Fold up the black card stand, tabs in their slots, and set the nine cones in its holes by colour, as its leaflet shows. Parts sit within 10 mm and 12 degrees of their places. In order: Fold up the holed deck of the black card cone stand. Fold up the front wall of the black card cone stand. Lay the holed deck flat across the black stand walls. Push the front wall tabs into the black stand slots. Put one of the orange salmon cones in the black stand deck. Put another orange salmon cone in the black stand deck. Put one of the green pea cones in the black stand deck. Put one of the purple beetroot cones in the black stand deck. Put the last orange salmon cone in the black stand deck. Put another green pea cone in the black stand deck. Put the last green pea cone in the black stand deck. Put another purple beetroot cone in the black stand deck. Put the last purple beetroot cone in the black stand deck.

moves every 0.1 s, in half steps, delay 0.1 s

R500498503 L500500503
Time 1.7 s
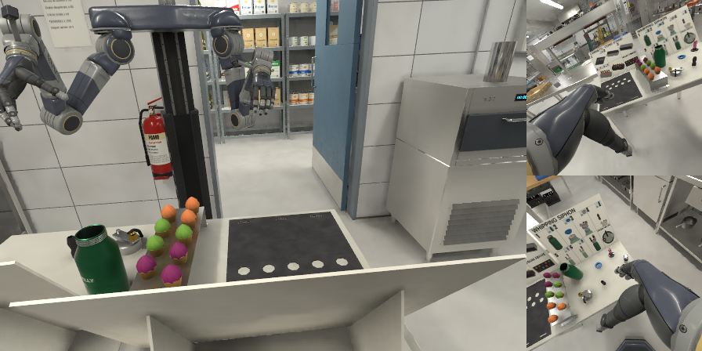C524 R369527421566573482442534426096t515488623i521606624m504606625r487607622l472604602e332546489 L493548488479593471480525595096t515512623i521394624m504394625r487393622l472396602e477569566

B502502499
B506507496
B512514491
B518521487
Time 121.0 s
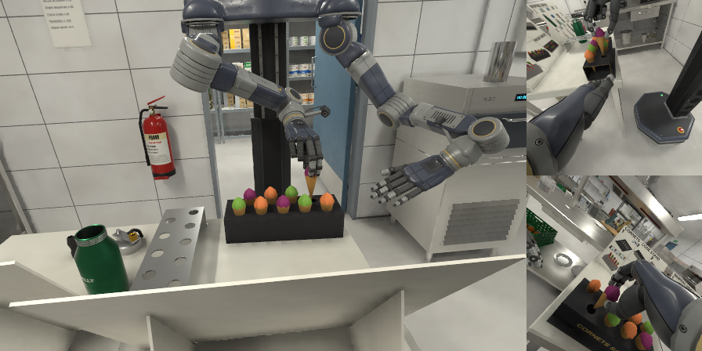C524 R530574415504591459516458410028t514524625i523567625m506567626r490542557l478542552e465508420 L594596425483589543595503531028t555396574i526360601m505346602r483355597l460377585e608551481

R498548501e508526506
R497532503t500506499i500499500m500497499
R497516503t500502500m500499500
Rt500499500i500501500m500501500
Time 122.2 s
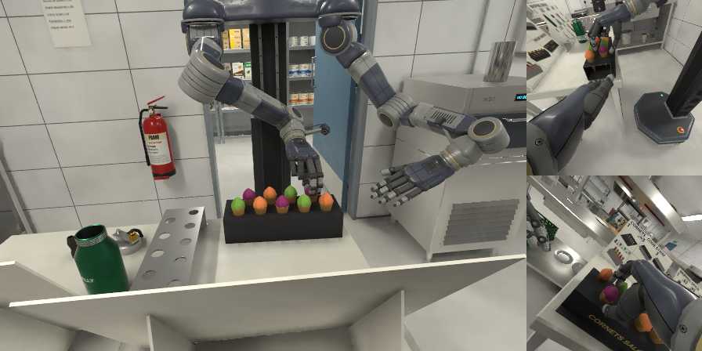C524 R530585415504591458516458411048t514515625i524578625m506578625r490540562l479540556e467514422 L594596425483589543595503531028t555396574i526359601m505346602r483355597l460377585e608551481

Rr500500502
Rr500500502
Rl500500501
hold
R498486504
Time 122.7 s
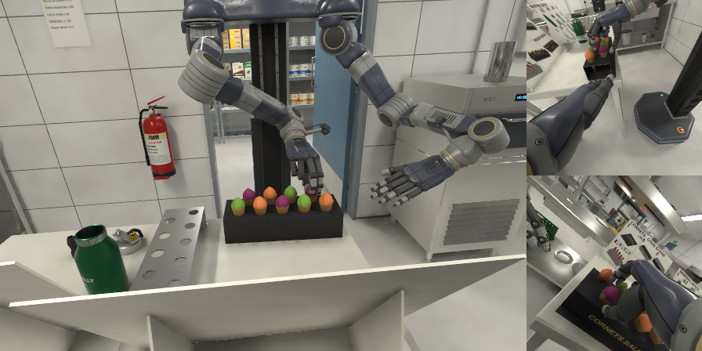C524 R530585415504591458516458411049t514515625i524578625m506579625r490540566l478540558e467514422 L594596425483589543595503531028t555396574i526359601m505346602r483355597l460377585e608551481

R498464507l501499501
R495448509e494470492
R491440511e491466492
R474438506t501498500i500503500m500503500e475464492
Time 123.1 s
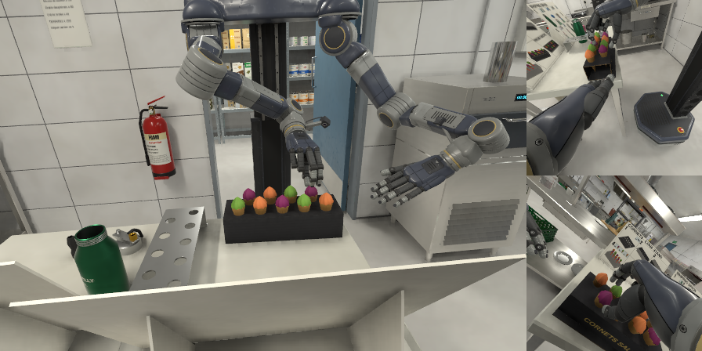C524 R530580416504591458516458411049t514515625i524578625m506579625r490540566l479540559e466510421 L594596425483589543595503531028t555396574i526359601m505346602r483355597l460377585e608551481

R448440500e448460491
R430444494t500495500i500506500m500505500e428452492
R420448492e418448499
R430456494t500495500i500504500m500504500e429454505
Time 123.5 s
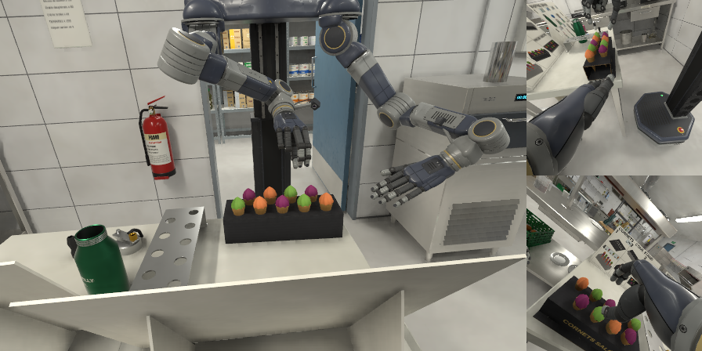C524 R520565416504591458516458411054t515513625i524581625m506582625r490540566l479539559e456501419 L594596425483589543595503531028t555396574i526359601m505346602r483355597l460377585e608551481

R451470497e450466508
R473484499
R486490499i500501500
R492494499
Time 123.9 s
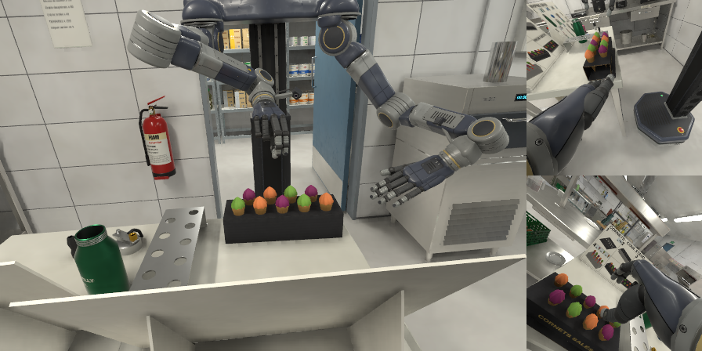C524 R508558415504591458516458411062t515508625i524585625m506586625r490540566l479539559e443493420 L594596426483589543595503531028t555396574i526359600m505346602r483355597l460377585e608551481

R494496502
hold
hold
hold
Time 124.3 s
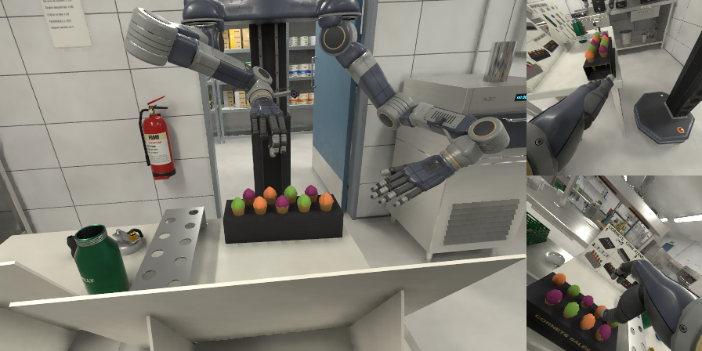C524 R507558415504591458516458411063t515508625i524586625m506586625r490540566l479539559e442492420 L594596425483589543595503531028t555396574i526359600m505346602r483355597l460377585e608551481

R498500501
hold
hold
hold
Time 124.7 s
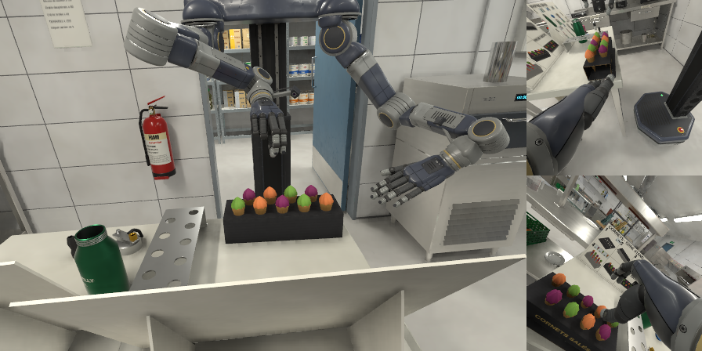C524 R507558415504591458516458411063t515508625i524586625m506586625r490540566l479539559e442492420 L594596425483589543595503531028t555396574i526359600m505346602r483355597l460377585e608551481

hold
hold
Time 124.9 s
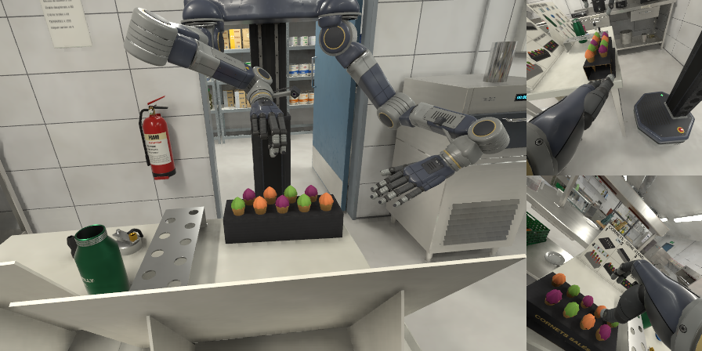C524 R507558415504591458516458411063t515508625i524586625m506586625r490540566l479539559e442492420 L594596425483589543595503531028t555396574i526359600m505346602r483355597l460377585e608551481

hold
hold
hold
hold
hold
hold
hold
hold
hold
hold
hold
Li500500499
hold
Li500500499
Li501496495
done
